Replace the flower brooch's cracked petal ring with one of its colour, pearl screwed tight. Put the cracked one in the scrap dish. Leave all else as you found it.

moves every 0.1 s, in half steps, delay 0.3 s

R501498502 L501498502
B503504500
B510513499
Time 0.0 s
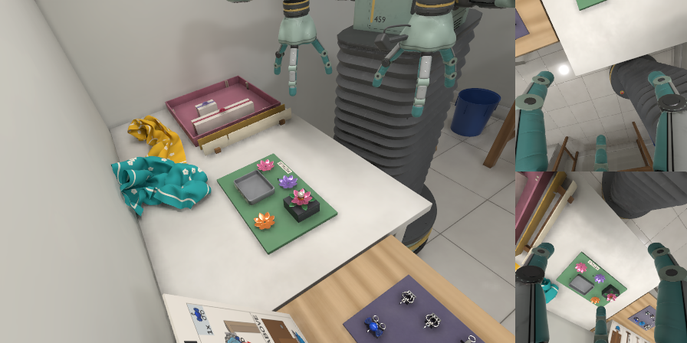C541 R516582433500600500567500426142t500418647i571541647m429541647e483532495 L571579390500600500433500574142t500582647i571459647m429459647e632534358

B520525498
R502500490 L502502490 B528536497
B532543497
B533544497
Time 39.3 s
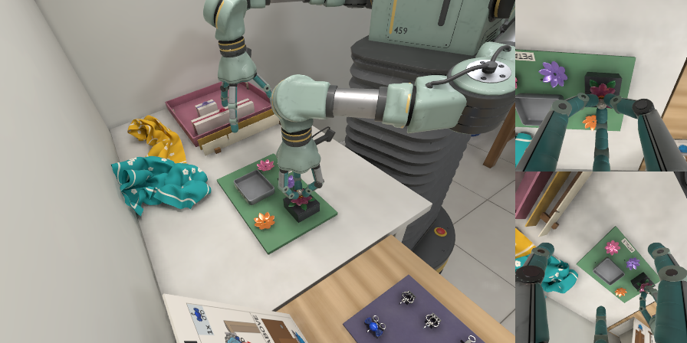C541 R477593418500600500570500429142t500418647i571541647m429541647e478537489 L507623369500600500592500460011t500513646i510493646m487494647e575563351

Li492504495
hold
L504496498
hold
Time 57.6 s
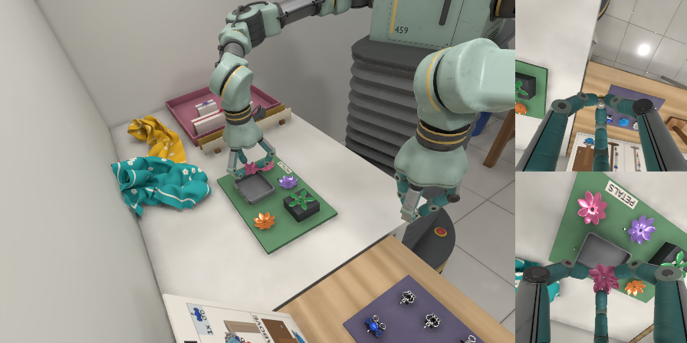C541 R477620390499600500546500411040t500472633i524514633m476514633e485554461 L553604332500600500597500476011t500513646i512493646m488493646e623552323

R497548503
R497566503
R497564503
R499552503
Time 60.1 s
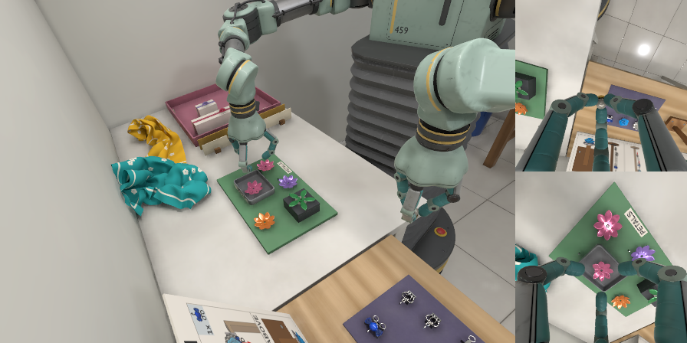C541 R479620398498600501574502432053t500466635i530517636m470518636e482553467 L553604332500600500597500476012t500513646i512493646m487493647e623552323

R523510556502452504500
R519518548502456504500
R515524535501466502500
R511524519501478502500
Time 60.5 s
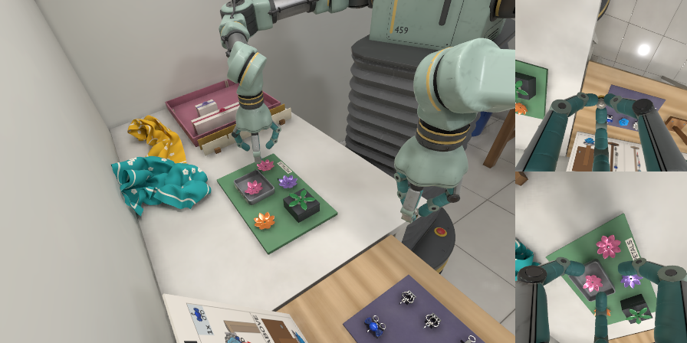C541 R483620407496600501589504454053t500466635i530517636m470518636e480551475 L553604332500600500597500476012t500514646i512493646m487493647e623552323

R505518506
R502512504
hold
hold
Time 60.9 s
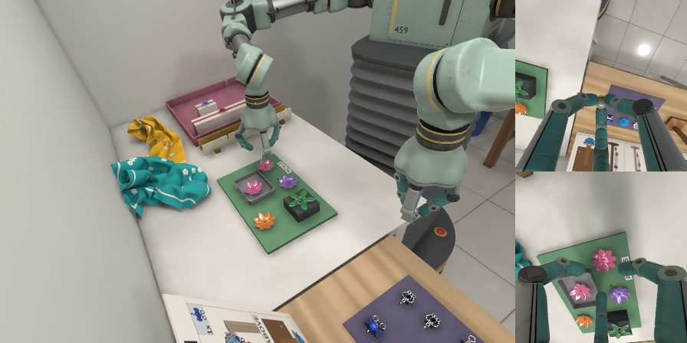C541 R485624412494600501596506472053t500466635i530517636m470518636e479552481 L553604332500600500597500476012t500514646i512493646m488493647e623552323

hold
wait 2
R501520502
R499542503502500499500
R500558504
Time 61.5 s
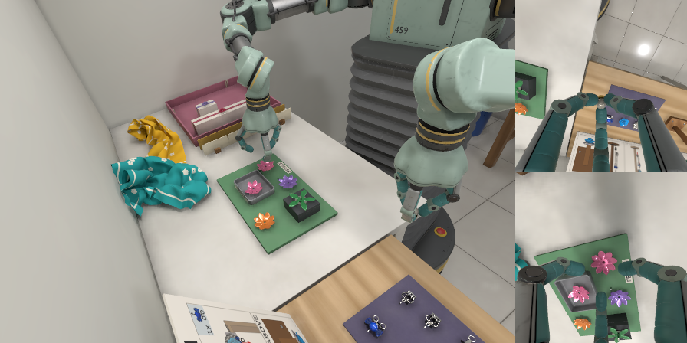C541 R485625412494600501596506473053t500466635i530517636m470518636e479553481 L553604332500600500597500476012t500514646i512493646m488493647e623552323

R502556504
R501542502500502500500
R503528501
R503516501
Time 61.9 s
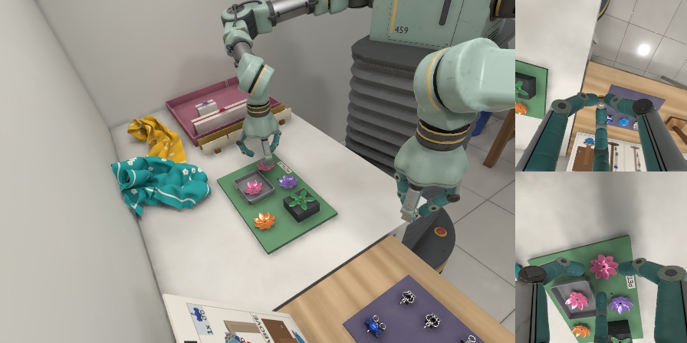C541 R485631413494600502596506473053t500466635i530517636m470518636e480556480 L553604332500600500597500476012t500514646i512493646m488493647e623552323

R503508501
hold
R501500502
R501500502
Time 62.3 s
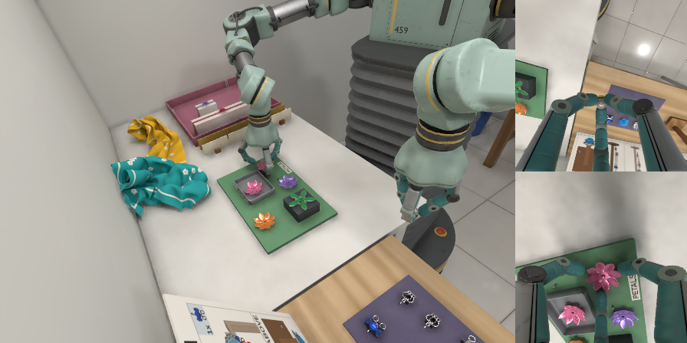C541 R485637413495600502596506472053t500466635i530517636m470518636e480560480 L553604332500600500597500476012t500514646i512493646m488493647e623552323

hold
hold
hold
Rt500503499i496498497m503498497
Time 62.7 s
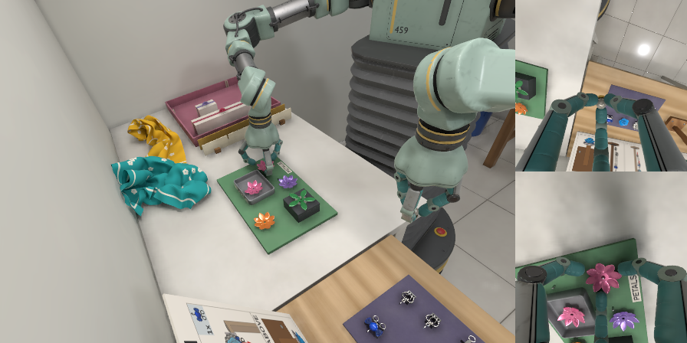C541 R485638413495600502596506472053t500466635i530517636m470518636e480561480 L553604332500600500597500476012t500514646i512493646m488493647e623552323

R501500502t500506498m504497497
Ri496498497
Rt500502499i497498499m503498499
Ri497498500m503498500
hold
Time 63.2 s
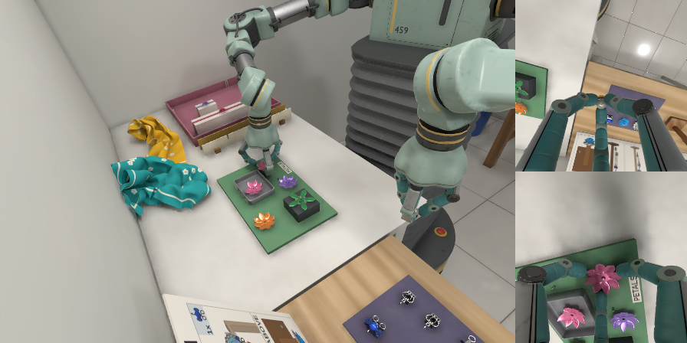C541 R485638413495600502596506472045t500470633i527516633m473516633e480561480 L553604332500600500597500476012t500514646i512493646m488493647e623552323

Rt500497501i499500500m501499499
Rt500502499i495497498m505497498
hold
Rt500503500i499500500m501500500
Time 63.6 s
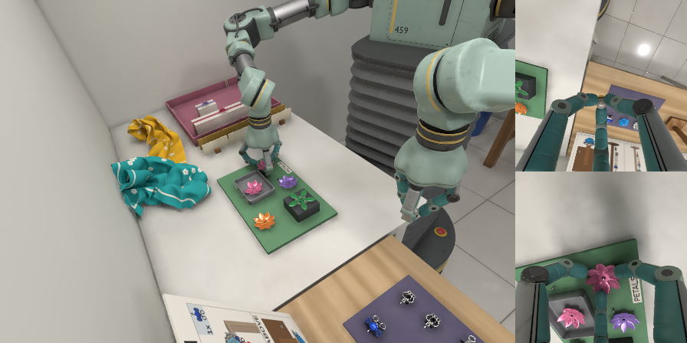C541 R485638413495600502596506472041t500471633i524514633m475514633e480561480 L553604332500600500597500476012t500514646i512493646m488493647e623552323

Rt500502500i499500500m502500500
R501496502t500502500
Rt500502500m502500499
Ri498499499
hold
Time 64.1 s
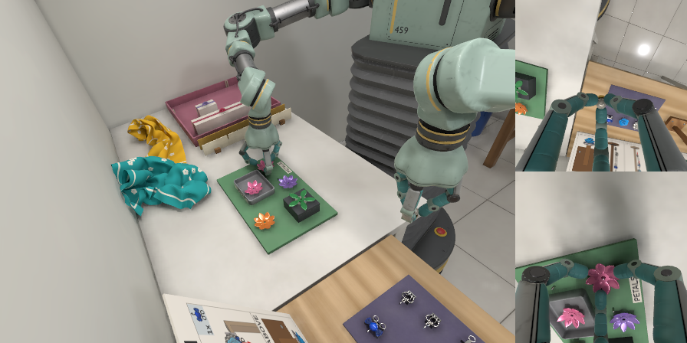C541 R485638413495600502596506472040t500472633i524514633m476514633e480561480 L553604332500600500597500476012t500514646i512493646m488493647e623552323

Rm502499499
Rt500502499
Rm503499498 Lt499494497i495504497
Ri497498498m503498498
R501490502
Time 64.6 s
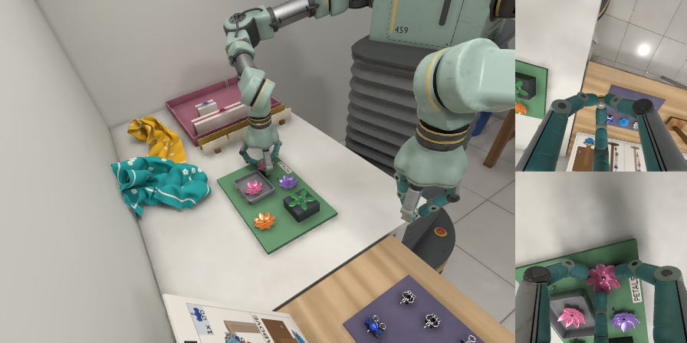C541 R485638413495600502596506472040t500473633i524514633m476514633e480561480 L553604332500600500597500476012t500514646i512493646m488493647e623552323

R501472502t500502499
R503446501
R505414496m504498498
R512398482i496497498
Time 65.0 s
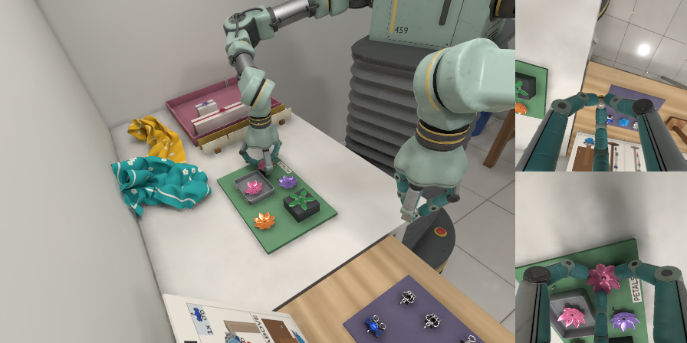C541 R485638413495600502596506472040t500473633i524514633m476514633e480561480 L553604332500600500597500476011t500514646i512493646m488493647e623552323

R526404451m504497498
R543424420
R555446397t500503499
R561458385m505497498
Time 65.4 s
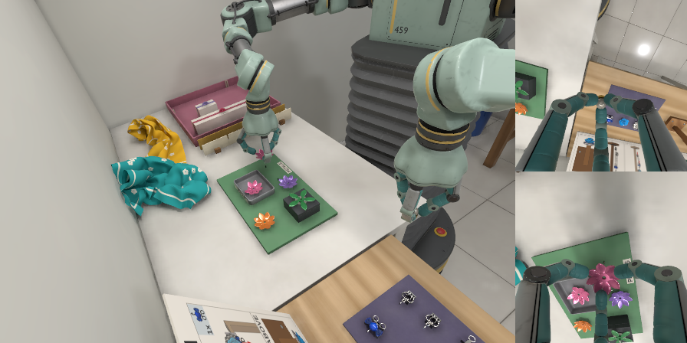C541 R485625411494600502596506472040t500473633i524514633m476514633e479554480 L553604332500600500597500476011t500514646i512493646m488493647e623552323

R562464383i496497497
R562468385t500503498i495497497
R558470393
R553476402m505496497
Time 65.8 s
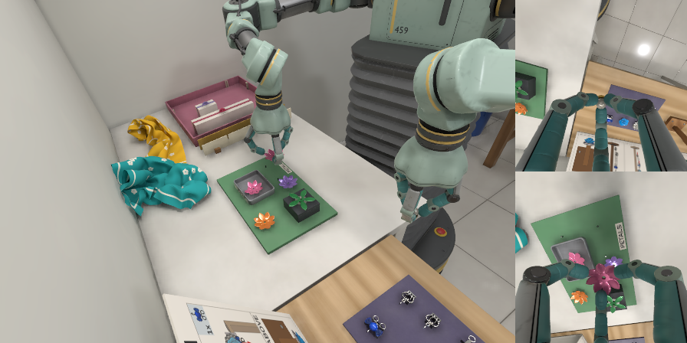C541 R494616394495600502596506472040t500472633i524514633m476514633e483549464 L553605332500600500597500476011t500514646i512493646m488493647e622552323

R544486417i495496497
R535498436
R522510462t500504499m506496497
R512518482i494496497
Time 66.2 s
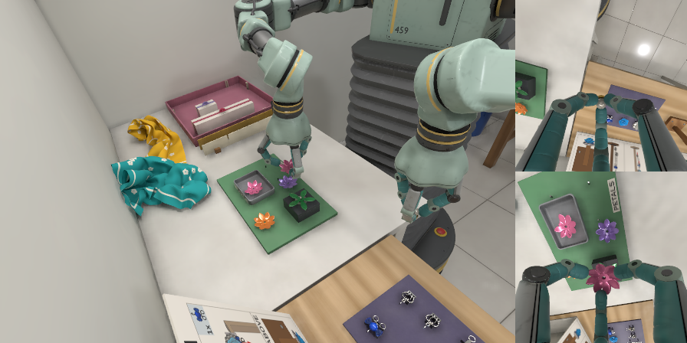C541 R503612376495600502596506472040t500472633i524514633m476514633e492546446 L553604332500600500597500476011t500514646i512493646m488493647e623552323

R505516496
R501510502
Rm506496496
Rt500505498
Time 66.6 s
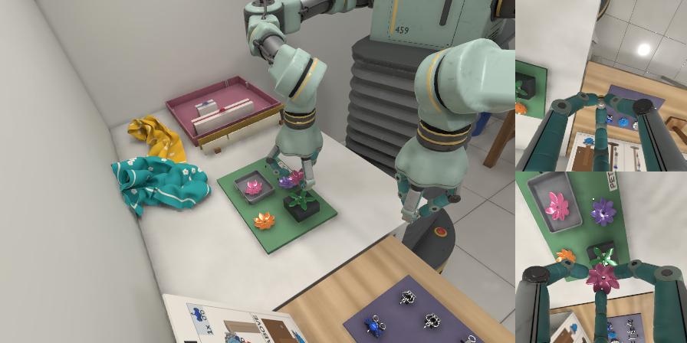C541 R506613369495600502596506472040t500472633i524514633m476514633e498547437 L553605332500600500597500476011t500514646i512493646m488493647e623552323

Rm507496496
Ri493496497
hold
hold
Rt500505498i493496496
